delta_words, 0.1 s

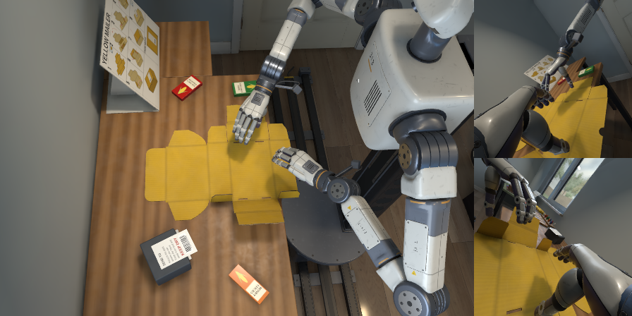R 106 1163 725, -16 91 -39, -43 -42 -80, 96, tips 15 -12 123, 21 106 124, 4 107 125, -12 107 122, -28 104 102. L 226 1136 591, -33 88 33, 62 47 -63, 83, tips 15 2 125, 21 -96 126, 4 -96 125, -12 -96 122, -28 -97 106. Camera 1256, 4 88 47, 100 -5 0

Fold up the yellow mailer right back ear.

R left 8 up 4 away 4 tipnear 2 ccw 2 tipleft 1t500500500m500500500r500499500l500500500 L right 1 down 4 away 2 tipnear 1 tipright 1 close 1t500500499m500500500r500500500l500500500
